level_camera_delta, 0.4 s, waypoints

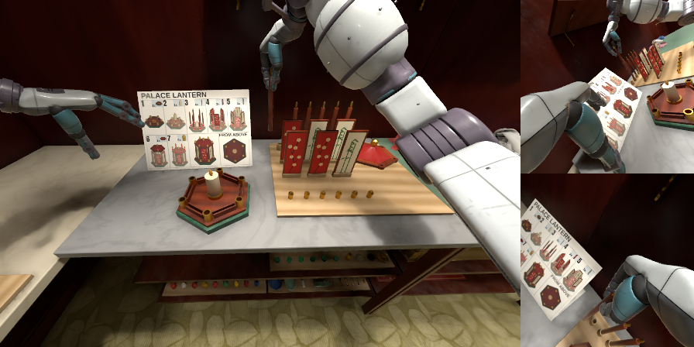R 37 130 644, 0 100 0, -41 0 91, 1, tips 21 42 153, 24 73 155, 9 55 79. L -408 227 449, 24 94 26, -65 35 -68, 119, tips 22 14 152, 30 -130 154, 6 -130 154. Base. Head -1 39. Camera 433, 0 63 78, 100 0 0

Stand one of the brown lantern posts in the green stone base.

R399481386499490500499t501513496i502487496m500500500 L500500500500500500500 B500500500
